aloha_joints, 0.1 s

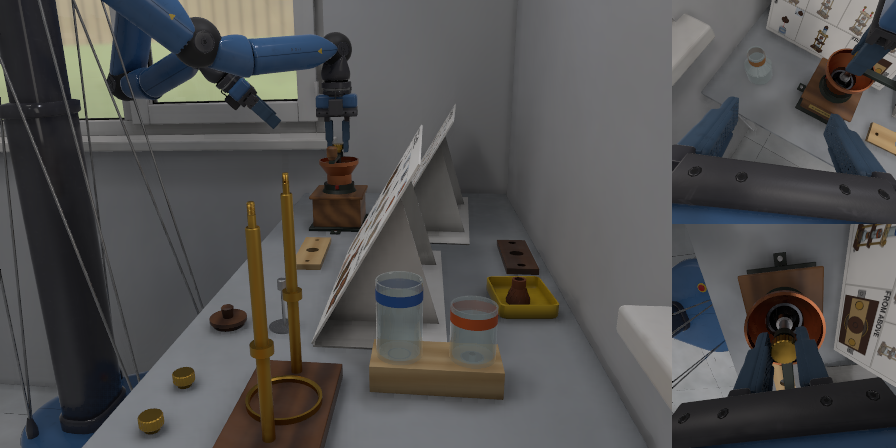R joints -41 43 50 0 -93 125, 529 171 192, 0 0 -100, 99 10 0, 27. L joints -26 -33 141 -35 -80 -136, 352 223 258, 63 32 -71, 38 -92 -8, 94. Torso joints 771. Base. Camera 774 -1148 397, -18 94 -28, 98 18 -3
[-0.450, -0.574, 2.469, -0.605, -1.393, -2.379, 1.00, -0.709, 0.749, 0.877, 0.003, -1.629, 2.175, 0.29, 0.771, 0.000, 0.000, 0.000]

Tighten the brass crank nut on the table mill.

[-0.452, -0.575, 2.470, -0.606, -1.394, -2.378, 1.00, -0.709, 0.743, 0.888, 0.003, -1.634, 2.271, 0.45, 0.771, 0.000, 0.000, 0.000]
